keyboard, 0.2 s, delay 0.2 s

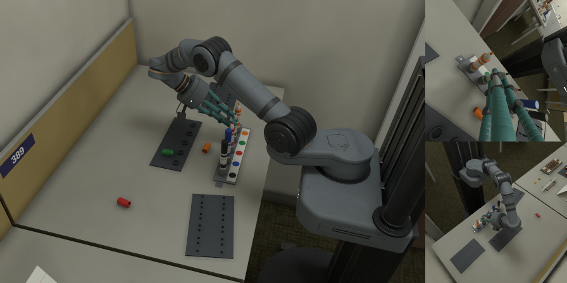R 90 851 1074, 77 63 -5, 63 -77 -7, 24. Base. Camera 1705, 2 66 75, 100 -3 0

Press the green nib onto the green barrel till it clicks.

> d1 r6 s1 z10
